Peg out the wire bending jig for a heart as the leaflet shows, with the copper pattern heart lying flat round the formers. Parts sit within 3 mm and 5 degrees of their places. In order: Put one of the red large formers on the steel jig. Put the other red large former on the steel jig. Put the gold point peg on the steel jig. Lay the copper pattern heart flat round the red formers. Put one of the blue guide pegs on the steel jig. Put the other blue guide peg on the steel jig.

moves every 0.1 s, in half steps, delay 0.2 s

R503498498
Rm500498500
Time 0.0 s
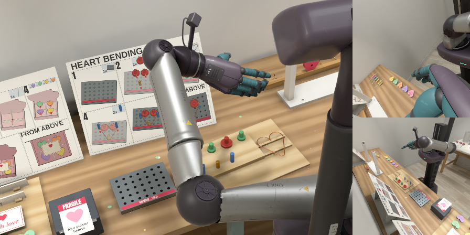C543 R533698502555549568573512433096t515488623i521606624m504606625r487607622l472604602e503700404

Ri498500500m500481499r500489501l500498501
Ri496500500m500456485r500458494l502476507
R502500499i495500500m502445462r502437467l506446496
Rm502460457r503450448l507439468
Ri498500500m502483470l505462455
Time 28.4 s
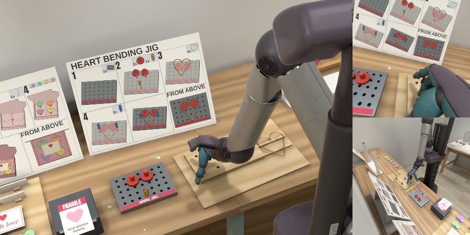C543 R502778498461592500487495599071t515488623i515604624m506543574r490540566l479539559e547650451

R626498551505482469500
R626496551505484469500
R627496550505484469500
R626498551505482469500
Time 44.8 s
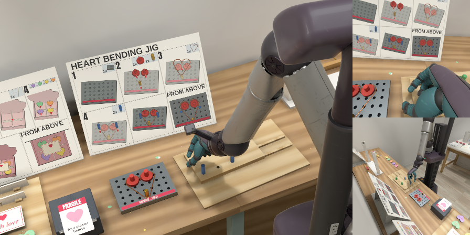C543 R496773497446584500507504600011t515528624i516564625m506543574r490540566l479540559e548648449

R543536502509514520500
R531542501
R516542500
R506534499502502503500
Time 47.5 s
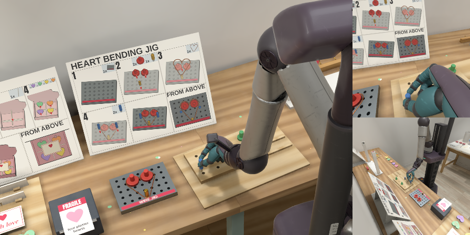C543 R500775498436576510515500599002t515534625i516559625m506544572r490540565l478540558e547652455

R367490476500476500500
R367496476500476500500
R369498475500476500500
R372500476500476500500
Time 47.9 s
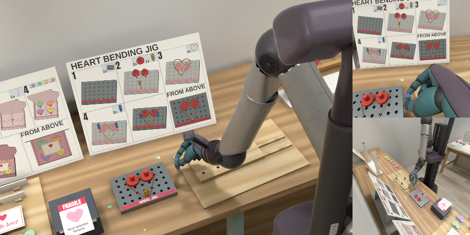C543 R480772494436577501502500600002t515534625i516559625m506544572r490540565l478540558e542653452

R379504476501476502500
R390512479501480502500
R412522485501484502500
R437532488500488500500
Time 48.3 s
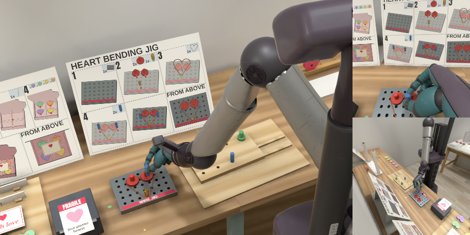C543 R460773490436577493489500599002t515534625i516559625m506544572r490540565l478540558e535658451

R463534492
R481530495
R494520497
hold
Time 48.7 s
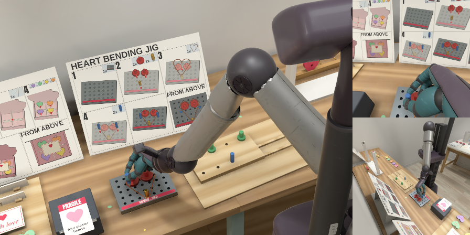C543 R449778488437577489482500598002t515534625i516559625m506544572r490540565l478540558e530664452

hold
hold
hold
R503500498
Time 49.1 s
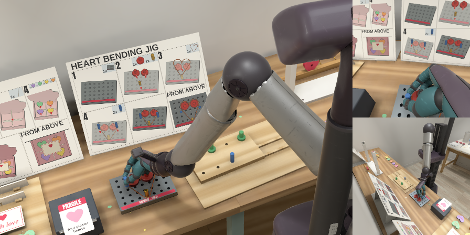C543 R448780488437577489482500598002t515534625i516559625m506544572r490540565l478540558e529665453

R502504496
R502506496
R501508497
R502510499e492510502
R502512499e492512502
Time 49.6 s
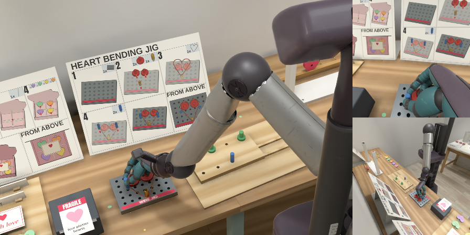C543 R448781488437577489482500598002t515534625i516559625m506544572r490540565l478540558e529666453

R502512499e492512502
R502512499e493512504
R502510499e493512504
R502508499e495510503
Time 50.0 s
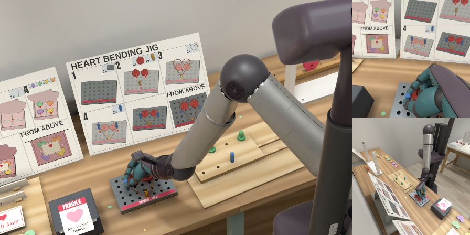C543 R448783488437577489482500598002t515534625i516559625m506544572r490540565l478540558e528668454

Re497506502
hold
hold
R502498499i500499500
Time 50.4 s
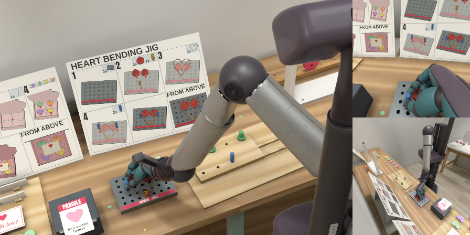C543 R448784488437577489482500598002t515534625i516559625m506544572r490540565l478540558e527669454

R502494499t500501500
R502486499t500499500i500501500
R506474499t500496500i500503500
R520456502501504502500t500494500i499505500
R542444508501508502500i499505500m500500501r500500501l500500501
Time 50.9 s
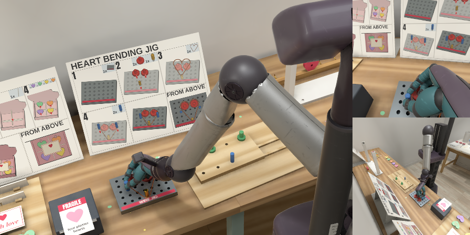C543 R448783488437577488482500598003t515533625i516559626m506544572r490540565l478540558e528668454

R576448515499516503500
R607462523499522503500i500502500m500500501e544450488
R626480528499528503500m500500501e542460496
R634490530501530502500
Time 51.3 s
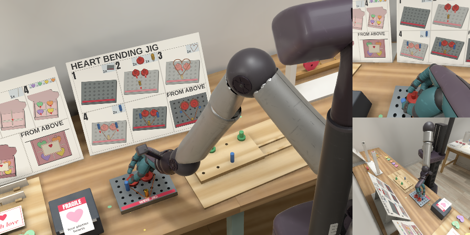C543 R456776490435576492487500599011t515528625i515564625m506544573r490540565l478540559e534660452

R635496527501530502500
R636498529501530502500
R636498529499530503500
R636500529499530503500
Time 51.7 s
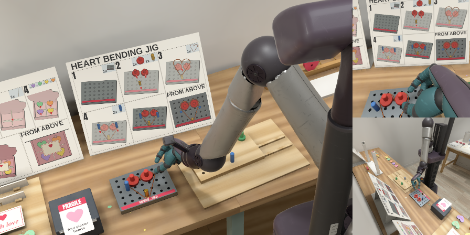C543 R477774495434575503504500600012t515528625i515565626m507544574r490540566l478540559e541655453

R636500529501530502500
R636500529500530500500
R635502527500530500500
R630504528499530503500
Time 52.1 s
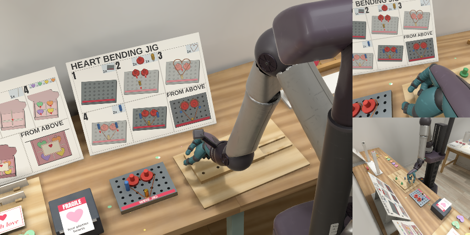C543 R498774501435574514520500598012t515528625i515565626m507544574r490540566l478540559e547652456

R616512524501528502500
R601522522501524502500e510520536
R571536514500516500500e494532541
R542544508e483542542
